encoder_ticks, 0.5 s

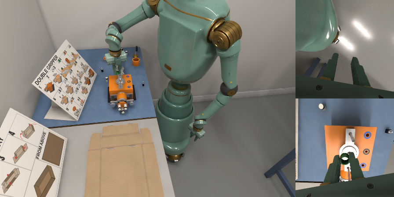R joints 56 34 -57 113 115 -139 43, 414 -153 963, 1 0 -100, -97 24 -1, 20. L joints -13 19 -35 51 18 -31 36, 74 282 483, 0 0 -100, 2 100 0, 30. Torso joints 375. Base. Camera 823 641 1638, -45 -54 -71, -79 61 3
2680,2430,1397,3337,3360,462,2534,20,1903,2264,1655,2634,2253,1700,2461,30,375,0,0,2048

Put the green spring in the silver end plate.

2653,2402,1385,3328,3310,481,2529,0,1901,2265,1656,2637,2253,1698,2462,30,375,0,0,2048
